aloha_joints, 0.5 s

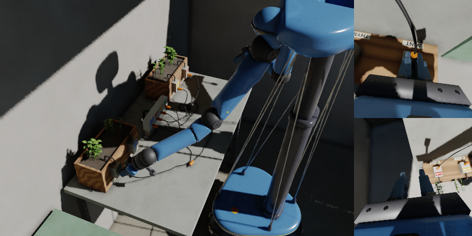R joints 54 -9 109 40 -78 -63, 412 -439 178, 70 9 -70, -13 99 0, 30. L joints 52 29 45 36 -49 -63, 529 636 86, 64 10 -76, -14 99 0, 14. Torso joints 816. Base. Camera -213 1412 1350, 38 -65 -66, -86 -51 1
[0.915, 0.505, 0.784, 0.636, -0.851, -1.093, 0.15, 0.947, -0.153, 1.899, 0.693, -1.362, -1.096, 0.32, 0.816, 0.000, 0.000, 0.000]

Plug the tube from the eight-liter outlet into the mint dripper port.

[0.915, 0.500, 0.792, 0.633, -0.853, -1.090, 0.34, 0.946, -0.153, 1.900, 0.692, -1.361, -1.095, 0.32, 0.816, -0.001, 0.000, 0.002]
